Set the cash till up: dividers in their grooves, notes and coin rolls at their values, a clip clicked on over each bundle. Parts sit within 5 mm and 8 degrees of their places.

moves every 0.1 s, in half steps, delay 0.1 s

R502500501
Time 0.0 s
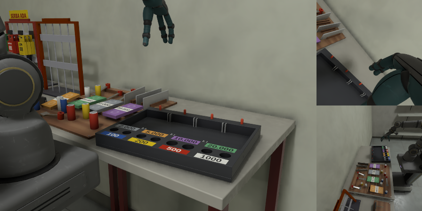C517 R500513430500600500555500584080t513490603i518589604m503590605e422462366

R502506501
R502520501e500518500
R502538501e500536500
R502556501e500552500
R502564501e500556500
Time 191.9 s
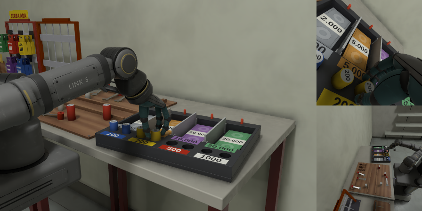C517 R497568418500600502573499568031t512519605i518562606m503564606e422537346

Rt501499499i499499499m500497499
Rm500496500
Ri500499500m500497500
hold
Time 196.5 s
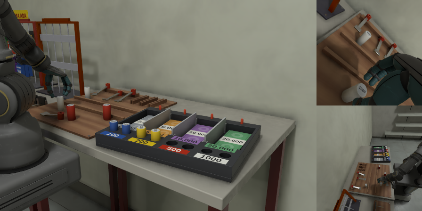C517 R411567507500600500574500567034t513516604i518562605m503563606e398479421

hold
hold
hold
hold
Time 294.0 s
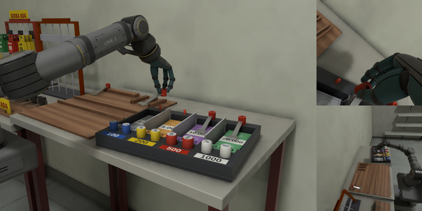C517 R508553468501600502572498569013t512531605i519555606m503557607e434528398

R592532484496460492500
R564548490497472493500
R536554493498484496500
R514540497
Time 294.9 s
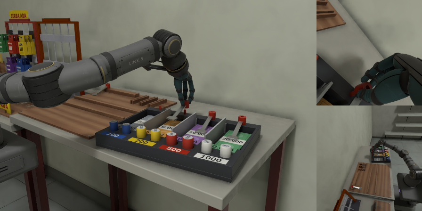C517 R521562465504600501557497582013t512531605i519555606m503557607e439535407

R500500500500496500500
R497500501499492497500
R496502499498490496500
R496506499
R497510501
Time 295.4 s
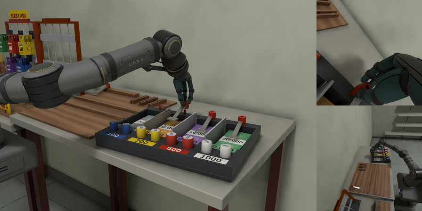C517 R521563465506600501554496584013t512531605i519555606m503557607e439535406

R499512502
R501514503
R502514501
R500514500
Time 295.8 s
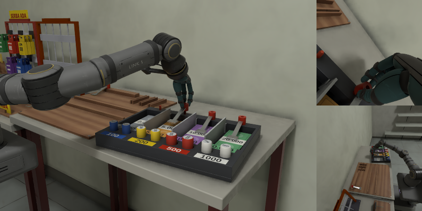C517 R521565465506600501553496585013t512531605i519555606m503557607e439536406

R500512500
R499510502
hold
hold
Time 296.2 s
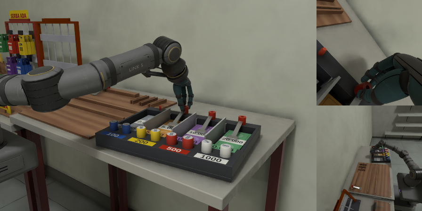C517 R521567465506600500553496585013t512530605i519555606m503557607e439537406

hold
R500502500501500498500
R500504500
R500508500
R500512500
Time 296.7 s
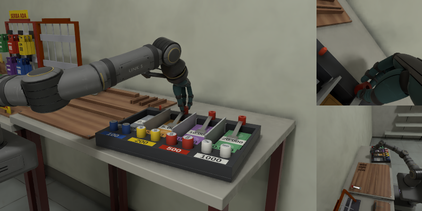C517 R521567465507600501553496585013t512530605i519555606m503557607e439537405

R500514500
R500516500
R502520501500500500500t500508498
R502524501m501494498
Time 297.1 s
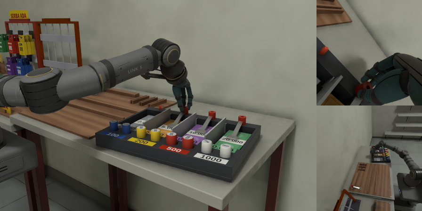C517 R520568465507600501553495585012t512531605i519555606m503557607e439538404

R502528501
R502530501
R504534501
R504536501t500504499e499520497
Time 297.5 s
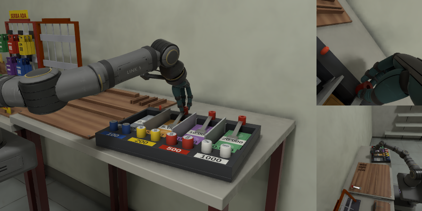C517 R520568465508600502553494584012t512531605i519555606m503558607e439538404

Re499520497
hold
hold
hold
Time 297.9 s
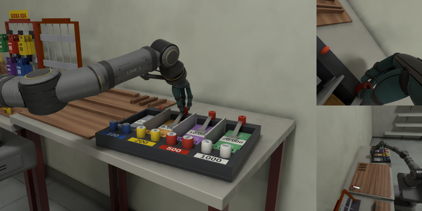C517 R520568465508600501553495584012t511531605i519555606m503558607e439538404

hold
R504528501
R504520501
R504510501
R504502501
R503498502
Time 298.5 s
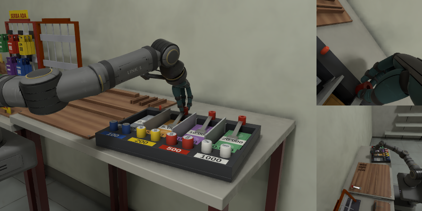C517 R520568465507600501553495584013t512531605i519555606m503557607e439538405

R502496501
hold
Rt499507498m501495498
hold
Rt499506498
hold
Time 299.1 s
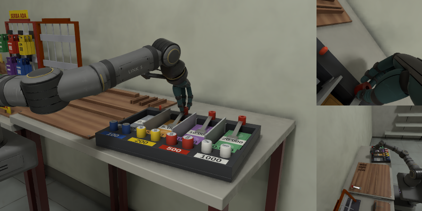C517 R521568465507600501553495585014t512529605i520555606m503557607e439537405

hold
R500500500t499503499i500499500m500497499
R500502500t500501500i500501500m500500501
Rt500499500m500501500
Rt500498500i500502500m500502500
Rt500498500i500502500m500502499
Rt500497500i500503500m500503500
Rt500490499i499507499m500507499
Ri499505499m500504499
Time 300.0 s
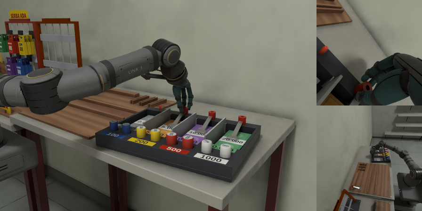C517 R521568465507600501553495585022t512525605i520559606m503561607e439538404

Rt500493499i499502499m500501498
Ri499499500m500497499
R499488502t501497500i499501500m500499500
R499468502
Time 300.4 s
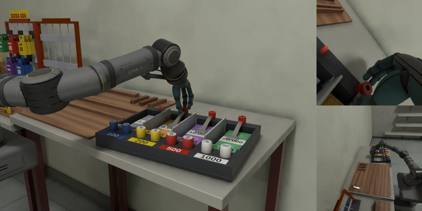C517 R521568465507600501553495585031t512518604i518561606m503562605e439538404

R491448513m500501500
R480438534
R462446561500502500500e500474507
R444462588499502502500e499480509
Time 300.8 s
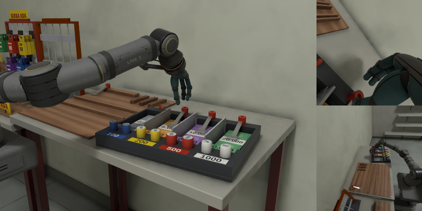C517 R518559470507600501553495584034t513516605i518563605m503563605e439533406

R431480603499504502500e501484510
R426494612e503484517
R425502613501504503500e504484522
R426506614e506480530
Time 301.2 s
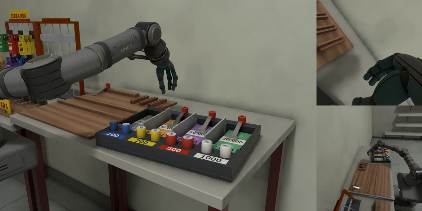C517 R506556487506600500555496583034t513516605i518563605m503563605e439530408

R425508616501502503500e510482543
R426508614501502503500e510484547
R425508613501504503500e510484554
R425506613e508482560
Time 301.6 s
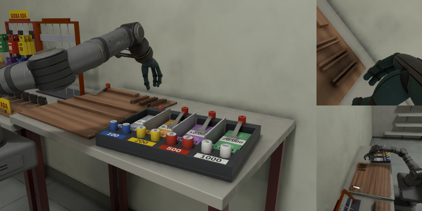C517 R493558506505600500557497582034t513516605i518563605m503563605e441527416

R425506613501504503500e507482569
R425508613e506486578
R425508613501504503500e501486582
R426508612e497490587
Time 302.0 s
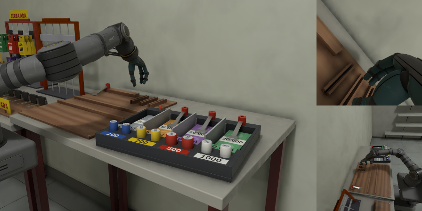C517 R480559525503600500559498581034t513516605i518563605m503563605e441524428

R425506613e491490593
R428506613501502503500e486494597
R425506613501504503500e480498602
R425506613e472502607
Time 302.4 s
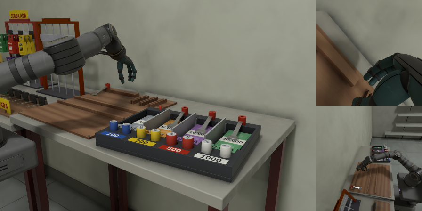C517 R468560544502600500560499580034t513516605i518563605m503563605e439523445

R425508613500504500500
R426508612500504500500
R426508612
R427512610501504503500
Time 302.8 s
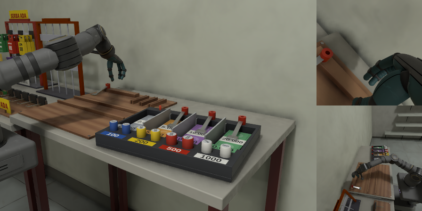C517 R455562562502600499562500578034t513516605i518563605m503563605e431523463

R437518595
R452526572e444528573
R470524545
R486518522
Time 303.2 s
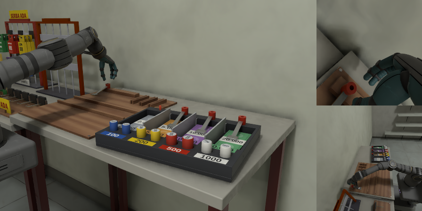C517 R446566576500600499563501578034t513516605i518563605m503563605e421527477

hold
hold
R501498498
hold
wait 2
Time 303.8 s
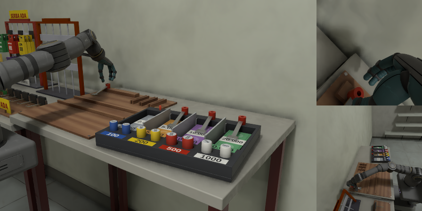C517 R445567577501600499563500578034t513516605i518563605m503563605e420528478

hold
R502498497
hold
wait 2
R500498500
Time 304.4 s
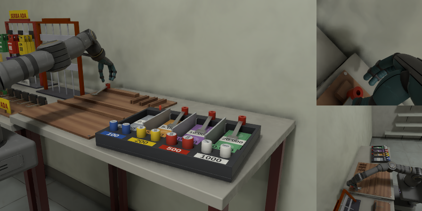C517 R445566577501600499563500578034t513516605i518563605m503563605e421528477

hold
R500500500
R499508497502500501500
R501520496
R501526496
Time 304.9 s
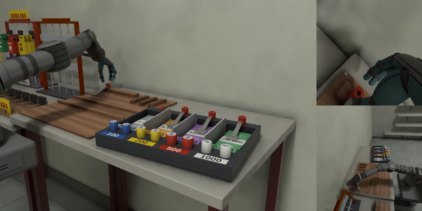C517 R445568577500600500563500578034t513516605i518563605m503563605e421528477

R499526497
R498518499
R501510498
hold
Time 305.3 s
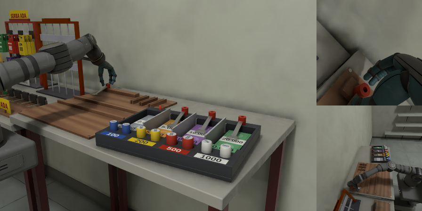C517 R445571576500600500563500578034t513516605i518563605m503563605e422529476

R501500498
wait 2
Rt500507501i501497501m500497501
hold
Rt500507500m499496500
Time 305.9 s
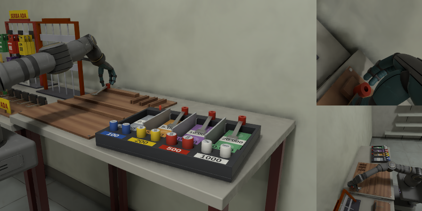C517 R445571576500600500563500578030t513519605i518562606m503562606e422529476

Rt501509499i500496500m500495500
Rt501509499i500495500m500495500
Rt501509499i500495500m500495500
Rt501508499i500495500m500494499
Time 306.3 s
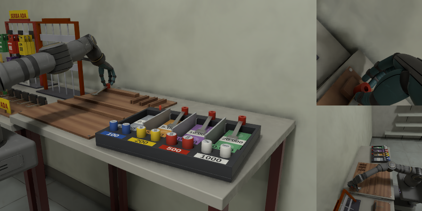C517 R445571576500600500563500578016t514528605i519557606m503557606e422529476

Rt500510498i500494499m500494498
Rt500511497i499493498
Rt499512497
Rt498512496
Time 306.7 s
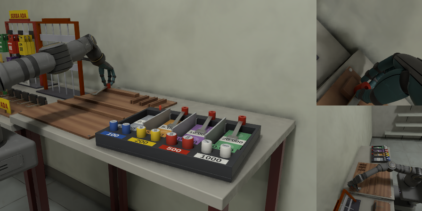C517 R445571576500600500563500578013t514529605i519554606m503555606e422529476

Rt498512497
hold
hold
R504478493
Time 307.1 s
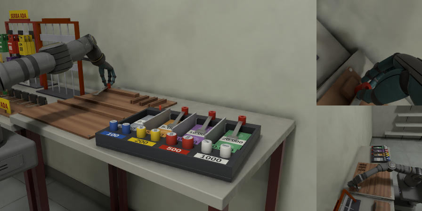C517 R445571576500600500563500578013t512530605i518554606m503556606e422529476

R512460482
R529448449
R546454416e559472419
R561466389e570476391
